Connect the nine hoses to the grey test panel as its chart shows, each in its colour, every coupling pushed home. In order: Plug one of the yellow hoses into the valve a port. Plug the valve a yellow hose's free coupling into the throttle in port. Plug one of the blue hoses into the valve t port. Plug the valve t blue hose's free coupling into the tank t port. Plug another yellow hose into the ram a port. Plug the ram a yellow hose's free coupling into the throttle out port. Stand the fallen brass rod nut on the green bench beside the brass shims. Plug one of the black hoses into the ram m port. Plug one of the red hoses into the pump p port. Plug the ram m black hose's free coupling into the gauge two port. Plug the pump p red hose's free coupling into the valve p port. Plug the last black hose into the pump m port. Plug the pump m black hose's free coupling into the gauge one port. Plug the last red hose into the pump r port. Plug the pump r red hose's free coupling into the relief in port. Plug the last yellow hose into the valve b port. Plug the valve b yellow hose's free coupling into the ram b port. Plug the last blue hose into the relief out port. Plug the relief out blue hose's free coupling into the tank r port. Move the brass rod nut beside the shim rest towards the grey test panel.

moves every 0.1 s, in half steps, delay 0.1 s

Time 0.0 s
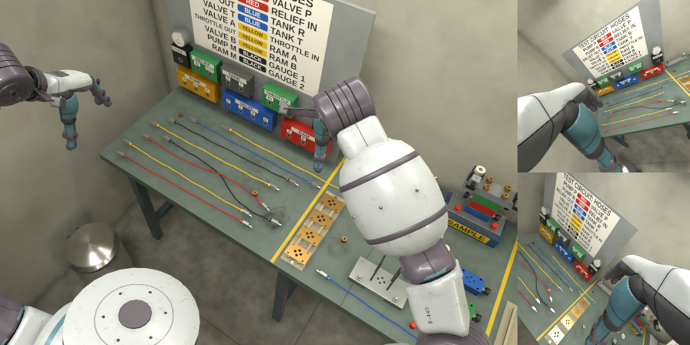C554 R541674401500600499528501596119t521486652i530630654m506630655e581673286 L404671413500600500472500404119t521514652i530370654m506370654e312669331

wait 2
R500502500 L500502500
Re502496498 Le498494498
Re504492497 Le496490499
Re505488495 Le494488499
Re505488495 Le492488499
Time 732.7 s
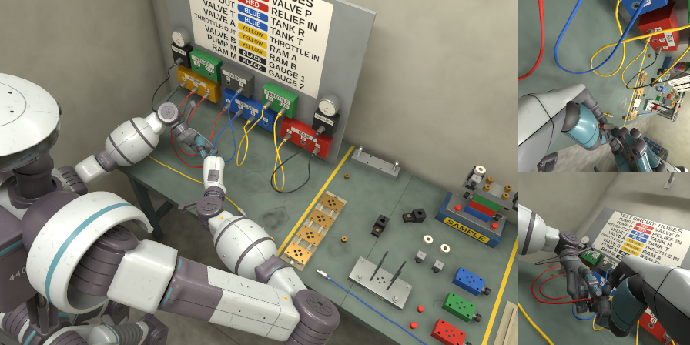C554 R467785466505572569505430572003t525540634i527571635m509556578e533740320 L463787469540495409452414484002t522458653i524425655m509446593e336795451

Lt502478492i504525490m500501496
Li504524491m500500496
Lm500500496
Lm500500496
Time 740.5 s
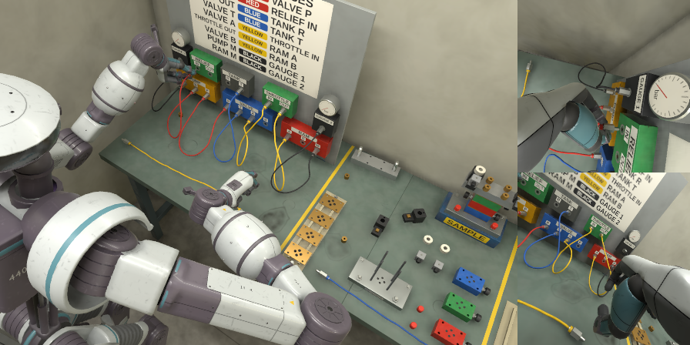C554 R494785438523594526562466571019t524531633i525586635m509555593e537729314 L437762562580550534557419486001t522458653i524428655m509444579e339776478

L508500509
L505498507
L505498507
L503500508502500500500
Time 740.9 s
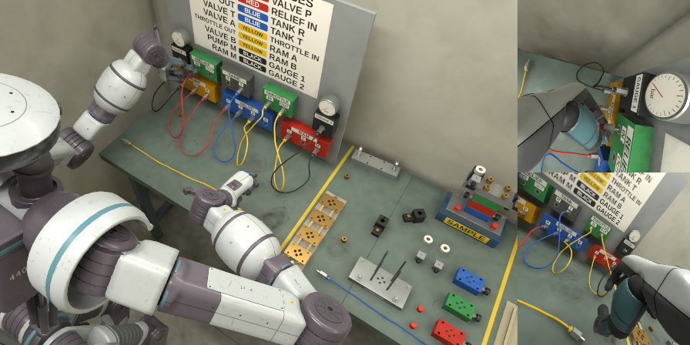C554 R494785438523594526562466571019t524531633i525586635m509555593e537729314 L438762564579550534557419486001t522458653i524428655m509444579e341775478

L503500508
L505500507
R500500502 L508500509
L508500511
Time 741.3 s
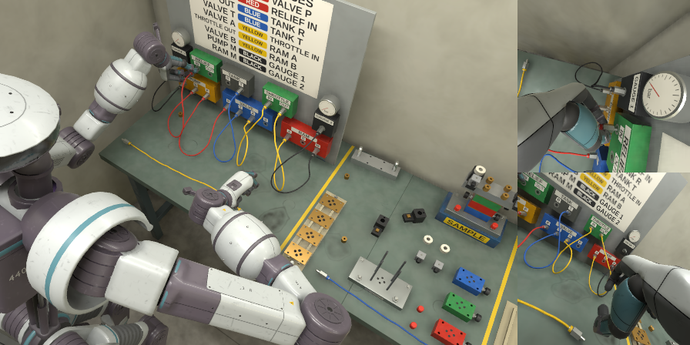C554 R493785437523594526562466571019t524531633i525586635m509555593e537729314 L439762564579550535557419486001t521458652i524428655m509444579e341775479

L500502500
hold
hold
R500500498 L498498500
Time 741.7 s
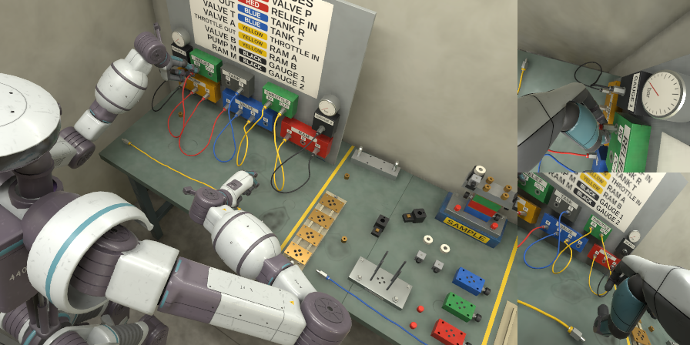C554 R494785438523594526562466571019t524531633i525586635m509555593e537729314 L439762565579550535557419485001t521458652i524428655m509444579e342775478

hold
hold
hold
Lt502489497i502512496
Lt501500500i500501500
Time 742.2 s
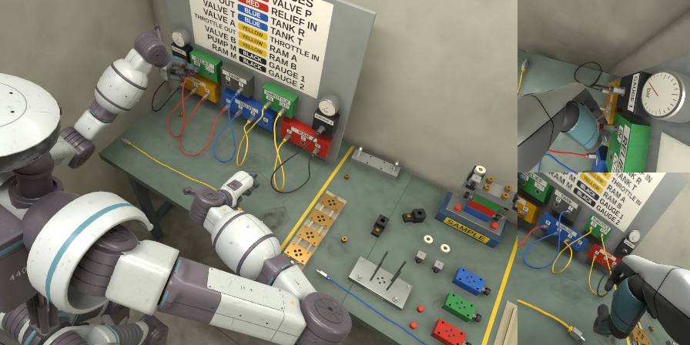C554 R494785438523594526562466571019t524531633i525586635m509555593e537729314 L439762565579550535557419485001t521458652i524428655m509444579e342775479

Lt500501500i500499500
hold
Lt500500499i500499500
L498498498t501501500
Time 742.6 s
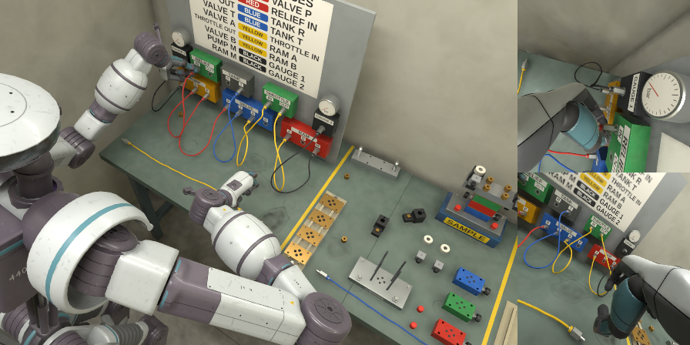C554 R494785438523594526562466571019t524531633i525586635m509555593e537729314 L439762565579550535557419485005t521460653i524426655m509444579e342775479

L483488493t500504500i499495499m500500501
L467480485502498500500t501509501i499490499m500499504
L467482483509492494500t500507501i498489499m500500506
L477490483517486489500t500503500i499494500m500501510
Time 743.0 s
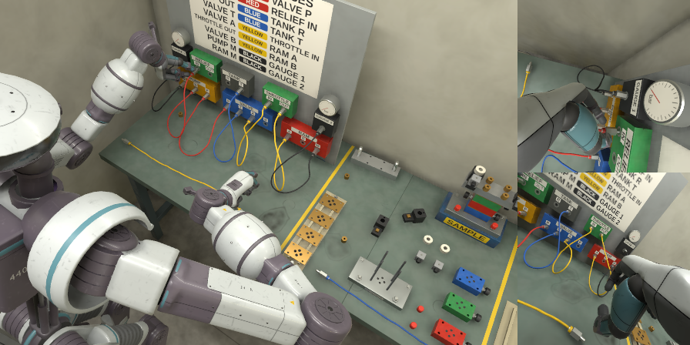C554 R494785438522594526562466571019t524531633i525586635m509555593e537729314 L436760563579550536557419485011t521464653i523421655m509444580e339776478

L487496484522484488500i500499500
L492496485524484488500i500502500m499499504
L494498487522484488500m499500503e492540451
L492498487522482488500e512548437
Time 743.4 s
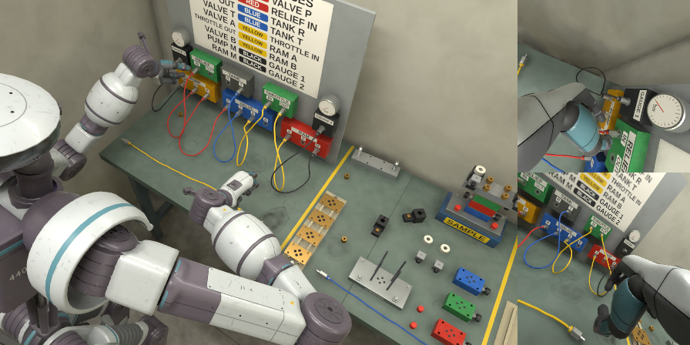C554 R494785437522594526562466571019t524531633i525586635m509555593e537729314 L431757560578535552552418478016t521467653i523416655m508445590e334782470

L490500487522482488500e524552425
L492500487522482488500m500500502e530550420
L494498489518486489500e528540433
L495500493515488492500e522528448
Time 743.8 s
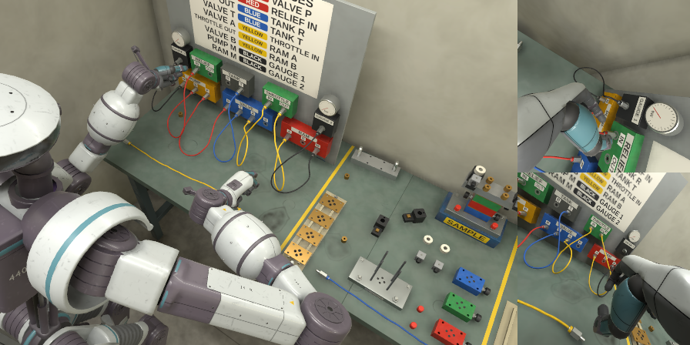C554 R494785437523594526562466571019t524531633i525586635m509555593e537729314 L430756558573520566549418471016t521467653i523416655m508446592e338792456

Le513516469
hold
hold
hold
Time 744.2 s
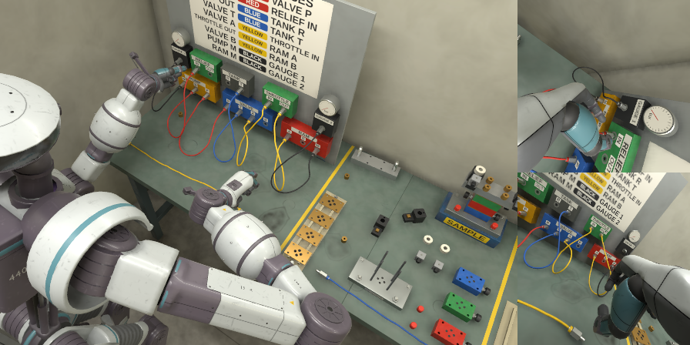C554 R494785438523594526562466571019t524531633i525586635m509555593e537729314 L429756558571514569548418469016t521467653i523416655m508445593e341796449

hold
hold
R498500498
hold
R500500500
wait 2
Lt500502501i500498501m500500501
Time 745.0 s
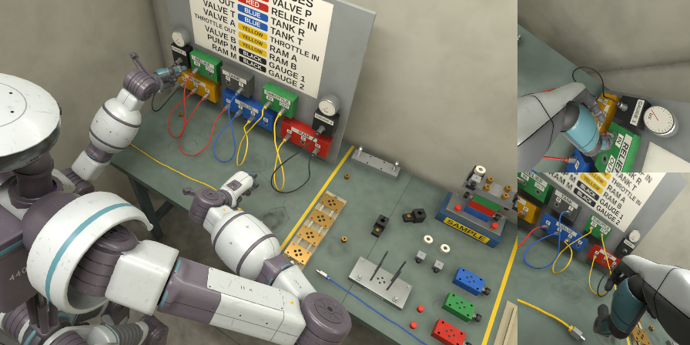C554 R493785437523594526562466571019t524531633i525586635m509555593e537729314 L429756558571515569548418469016t521467653i523416655m508445593e341796449

Lt500511502i500487502m500499512
Lt500527502i505471502m498484540
Lt501538500i509462499m497447557
Lt501535497i507472498m500432545
Li507483496m503450520
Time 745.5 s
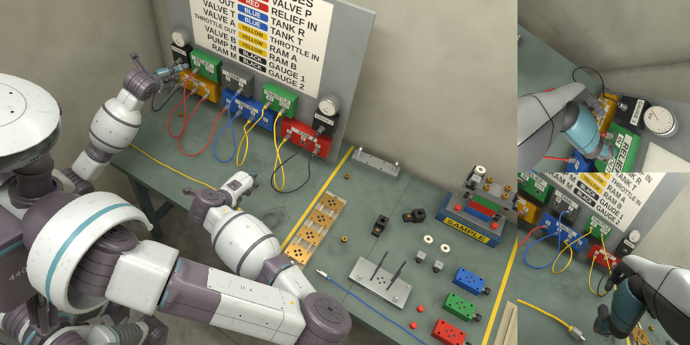C554 R493785437523594526562466571019t524531633i525586635m509555593e537729314 L429756558571515569548418469064t521492655i527387657m506429636e341796449

Lm503470502
Lt500503499
hold
Lt500494501i500498499m500502499
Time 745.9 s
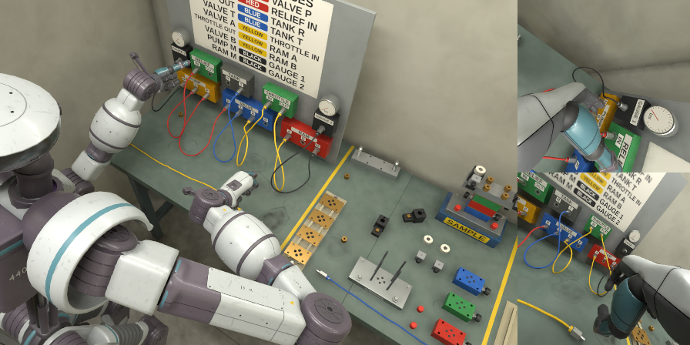C554 R493785437523594526562466571019t524531633i525586635m509555593e537729314 L429756558571515569548418469119t522513652i533375655m509372655e341796449

Lt500490502i500502500m500507500
L502502500t500488501i500505499m500509500
L504504499502500500500t499489500i500505498m500510500
L506506499t499489500m500511500
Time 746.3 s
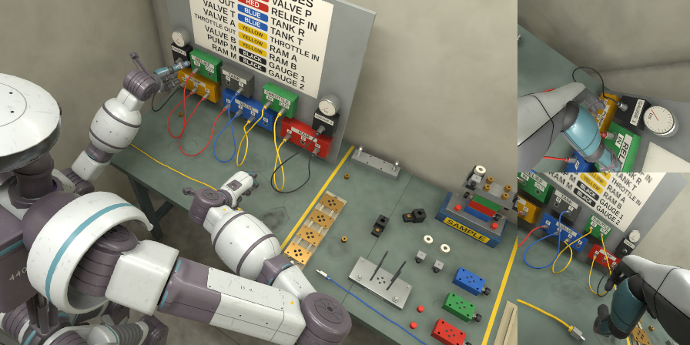C554 R493785437523594526562466571019t524531633i525586635m509555593e537729314 L429756558571515569548418469105t522504654i533380657m509377654e341796449

L506506499t500490500i501505499m500511500
L504504501t500489500i501507500m500511500
L504504501t500489500i500510500m500511500
L504504499t500490500i500510500m500511500
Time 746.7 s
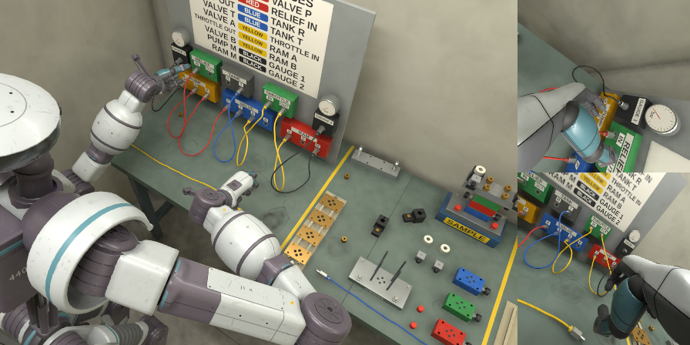C554 R493785437523594526562466571019t524531633i525586635m509555593e537729314 L430757558571514569548418468081t521491653i534388655m509391654e342796448

L504504499t500491500i500511500m501511500
L504504499t500492500i500511500m501511500
L504502499t500492500i500511500m500511500
L504504499t500492500i500511500m500505500
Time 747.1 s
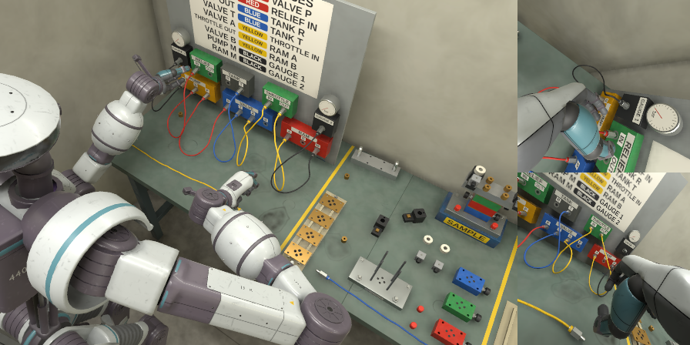C554 R493785437523594526562466571019t524531633i525586635m509555593e537729314 L431758558571514569548418468059t521480653i534399655m509403654e342797448

L506504501t500498500i500505500m500505500
L504504501t500497500i500505500
L502502500i500501500m500502500
Lt501490498i499505499m500505499
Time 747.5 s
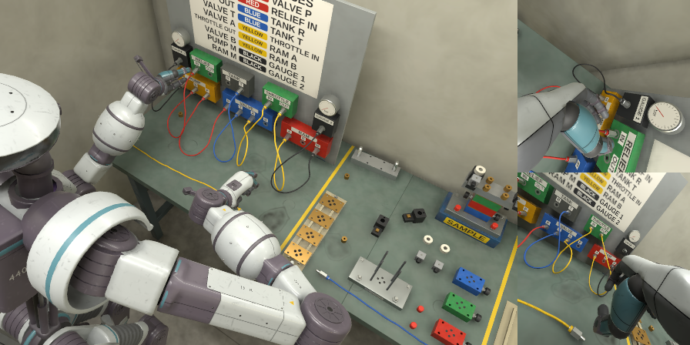C554 R493785437523594526562466571019t524531633i525586635m509555593e537729314 L432759558571514569547418468041t521473654i534411655m509412654e343797448

L500500500t500499500i500501500m500501500
Lm500499500
hold
hold
hold
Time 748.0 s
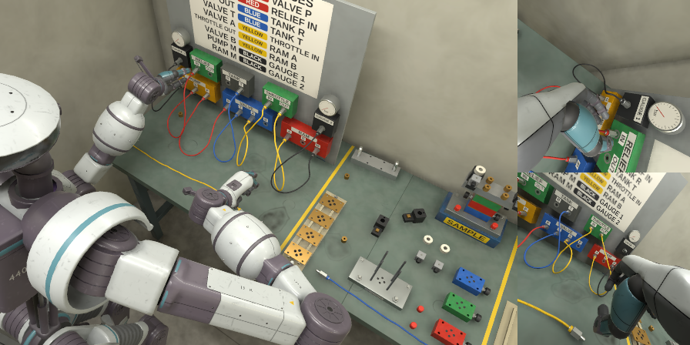C554 R493785437523594526562466571019t524531633i525586635m509555593e537729314 L432759558571514569547418468036t521470653i534413654m509414654e343797448

L517506505
L532512513498500498500e519496507
L535512519e522494511
L528508520500500498500e518494511
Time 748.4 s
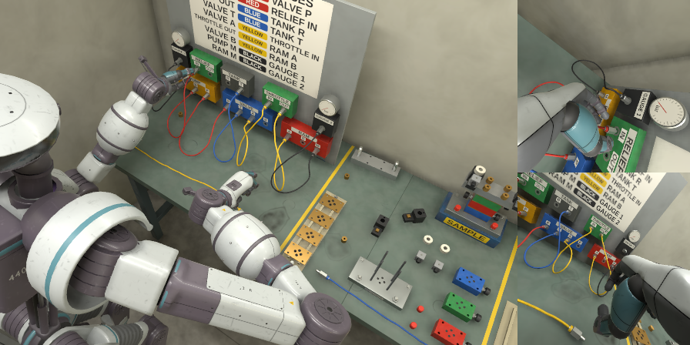C554 R493785437523594526562466571019t524531633i525586635m509555593e537729314 L436761560571514569547417469037t521471653i534413654m509413654e345796448

L514504512e509496507
Le502498502
hold
L500500498
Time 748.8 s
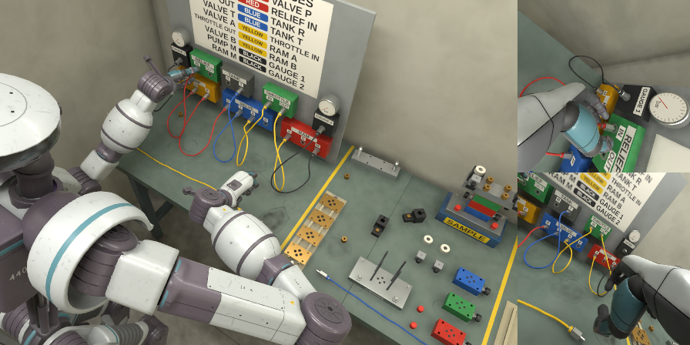C554 R493785437523594526562466571019t524531633i525586635m509555593e537729314 L439761562571513569546417469037t521471653i534413654m509413654e348795450

R500500500
hold
Lt500496500i500503500m500503500
Lt500494500i500505500m500505500
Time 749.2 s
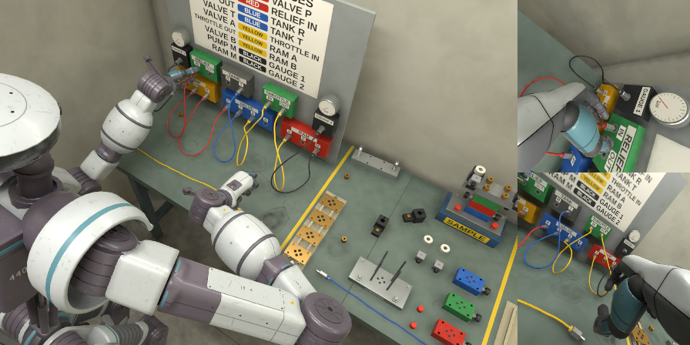C554 R493785437523594526562466571019t524531633i525586635m509555593e537729314 L439761562571513569546417469037t521471653i534413654m509413654e348795450

hold
Lt500495500i500505500m500505500
Lt500496500i500505500m500505500
Lt500495500i500505500m500505500
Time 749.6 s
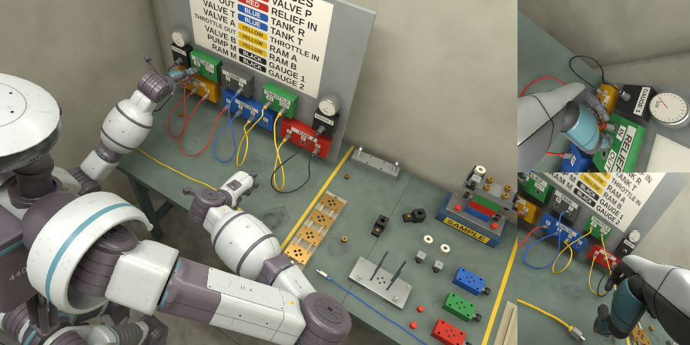C554 R493785437523594526562466571019t524531633i525586635m509555593e537729314 L439761562571513569546417468026t521465653i534418655m509418654e348795450

Lt500495500i500505500m500505500
Lt500495500i500499500m500505500
Lt500495500m500505500
Lt500495500i500498500m500505500
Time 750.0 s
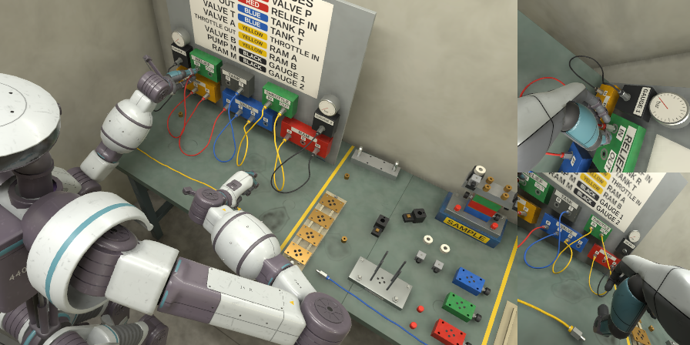C554 R493785437523594526562466571019t524531633i525586635m509555593e537729314 L439761562571513569546417469015t522459654i534423655m509425654e348795450

Lt500495500m500505500
Lt500495500m500505500
Lt500495500m500506500
Lt500500499m500506500
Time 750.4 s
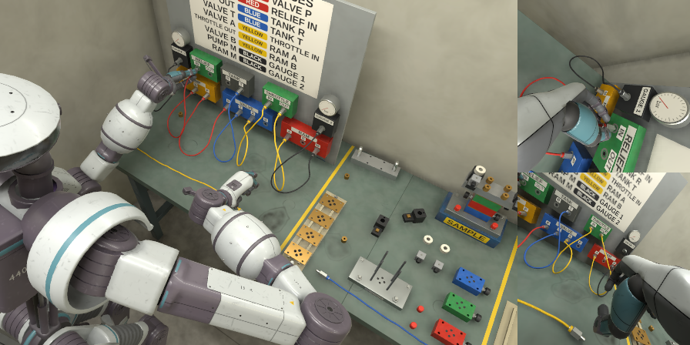C554 R493785437523594526562466571019t524531633i525586635m509555593e537729314 L439761562571513569546417469008t522453654i534420655m509430655e348795450

Lt501488495i499507498m499506496
Lt502475489i498513496m498510493
Lt503471488i498515495m499511493
Lt503477490m500507496
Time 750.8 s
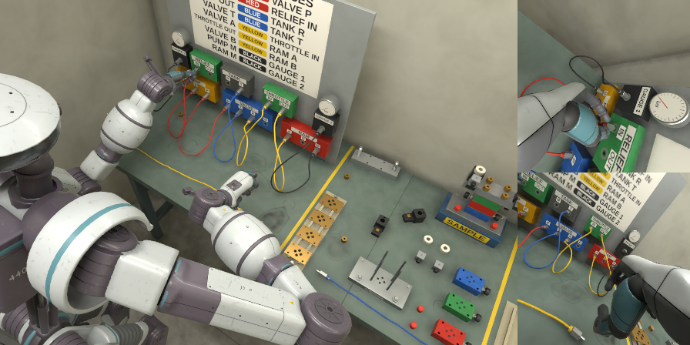C554 R493785437523594526562466571019t524531633i525586635m509555593e537729314 L439761562571513569546417468000t521447651i534422654m508436652e348795450

Lt503480492i498513496
Lt503479491i497513496
Lt503480492
Lt502484494i497511497m499506498
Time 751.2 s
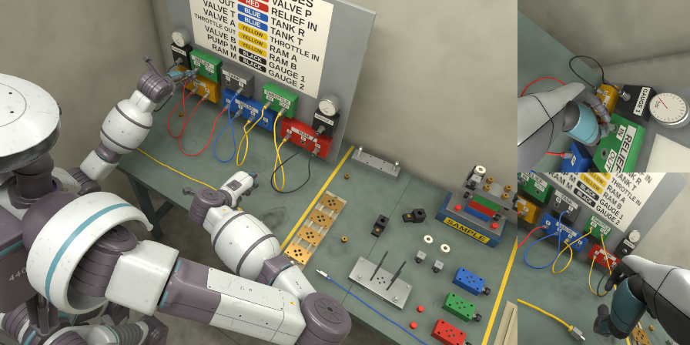C554 R493785437523594526562466571019t524531633i525586635m509555593e537729314 L439761561571513569546417468000t522445651i535422654m509436652e348795450

Lt502486495i497510497m499505498
L503502504t501491496i498509497m499503499
L503502506t501495498i498507498m500501500
L505502507t500499500i499504499m501499501
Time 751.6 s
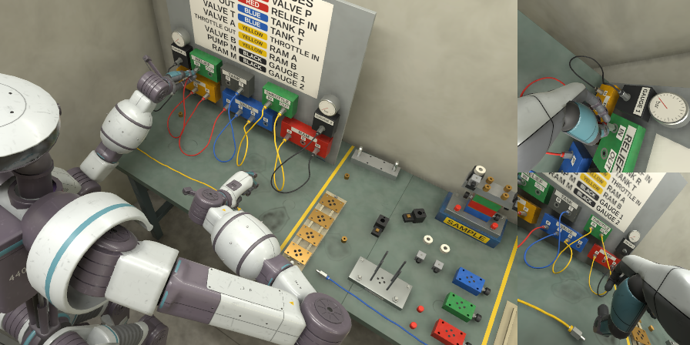C554 R493785437523594526562466571019t524531633i525586635m509555593e537729314 L439761561571513569546417468000t522446651i534422655m508437652e348795450

L505502507t500499500m501498501
L507502507503500506500
L508502509508502515500
L510502511514502522500
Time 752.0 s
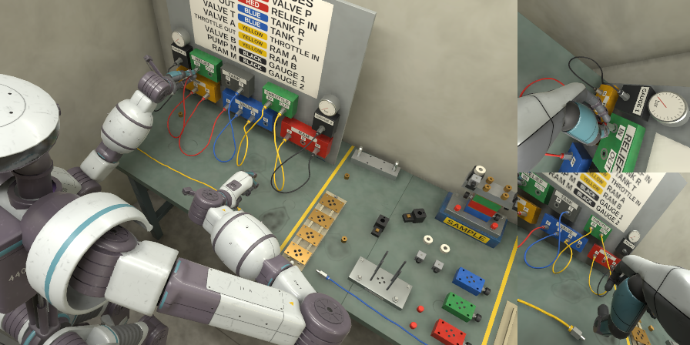C554 R493785437523594526562466571019t524531633i525586635m509555593e537729314 L439761562571513570547418468000t522447652i534422655m509436653e348795450

L510504513516500524500
L510504513510500513500
L510504513495500493500e507496505
L508504515484500478500e516498499
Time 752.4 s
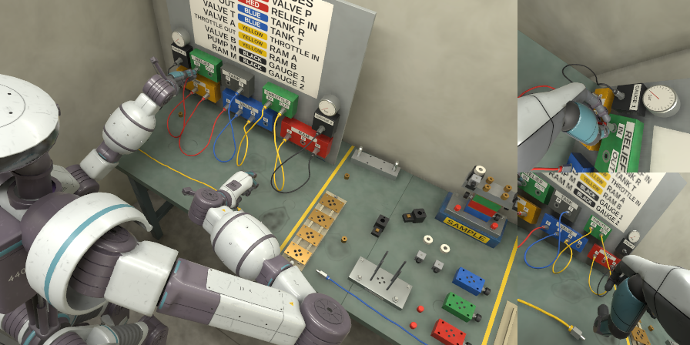C554 R493785437523594526562466571019t524531633i525586635m509555593e537729314 L439761562569517571557428461000t522447652i534422655m509436653e346794452

L509502517481500473500e522500497
L511504517481500473500
L511502517482502475500
L511502517492502487500t500494498i499505499m500498501
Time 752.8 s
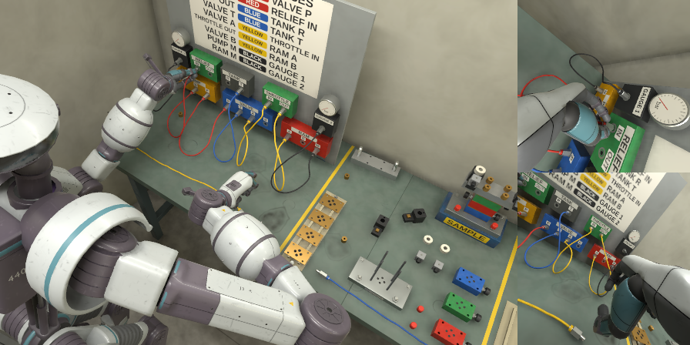C554 R493785437523594526562466571019t524531633i525586635m509555593e537729314 L440761563571513569544415470000t522449652i534422655m508437652e349795450

L513502516505500507500
L513502518516500522500t501492497i498507498m500499501
L515504518518500525500e488488524
L513502518513500516500t500490497i498508498e491490520
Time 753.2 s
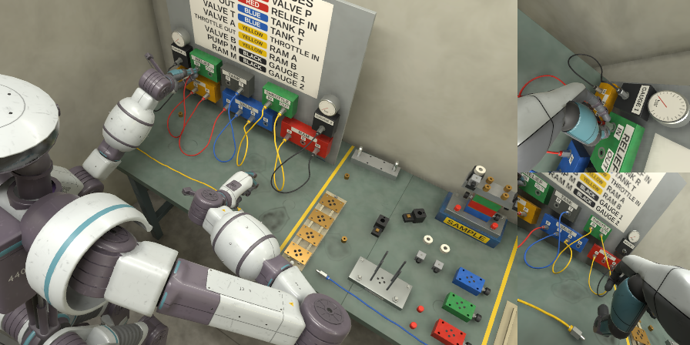C554 R493785437523594526562466571019t524531633i525586635m509555593e537729314 L440761564571514569548418468000t522449652i535421655m508440650e350795451

L511500518499502496500
L511502520492502487500t500488496i498509498m501497502
L511502520496500490500
Lt501487495m501498502
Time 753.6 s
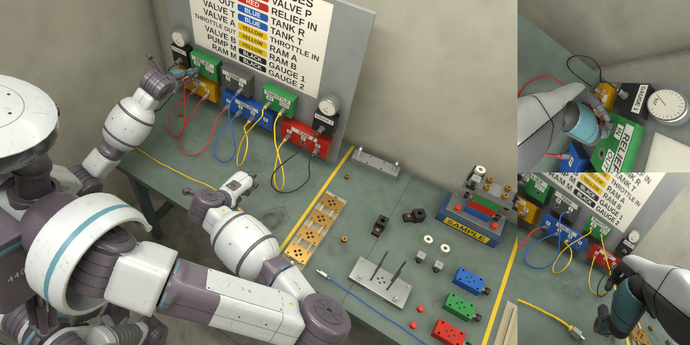C554 R493785437523594526562466571019t524531633i525586635m509555593e537729314 L440761564571515569548418469000t522449653i535421655m508441649e349794452

L513502518
Lt501485494i498510497m500499502
L513502518505502505500
L515502520512502514500t501483494i497511497
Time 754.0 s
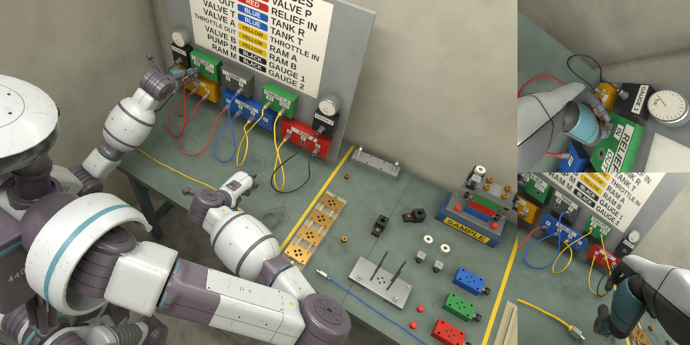C554 R493785437523594526562466571019t524531633i525586635m509555593e537729314 L441761564571514569547418469000t523448652i535421655m508442649e350794451

L513502518518500521500e491490522
L513502518518500521500t501482493i497512497m501499502
L513504520508500511500
L514502522497502492500t501481492i497513496m501499501
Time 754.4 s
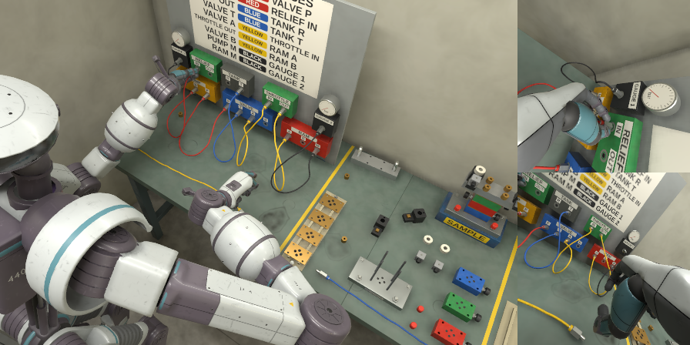C554 R493785437523594526562466571019t524531633i525586635m509555593e537730314 L441761564568517571558429461000t523448652i535421655m508443648e348793454

L514502522489502480500t501479491i497514495m500499501
L514504522484502474500
L511506518482502475500t501478491i497515496m500500502e518500497
L511506518482502475500t502477490i497515496m500500501e516498499
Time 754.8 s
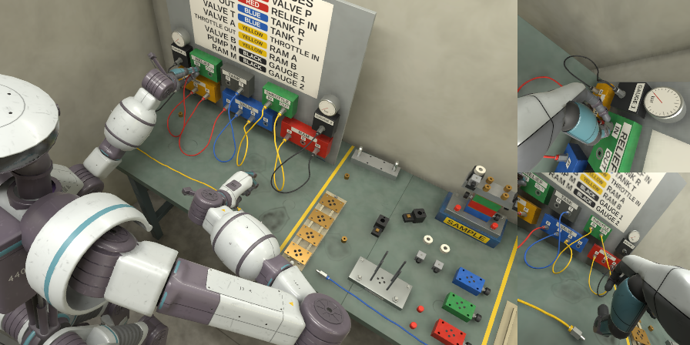C554 R493785437523594526562466571019t524531633i525586635m509555593e537729314 L441761565571514569547418468000t523448652i535421654m507444648e350794452

L513508518490500487500
L515508518505500505500t502475489i496515495m500501500
L517508516512502514500
L515508516508502509500t503473488i496516495m500501500
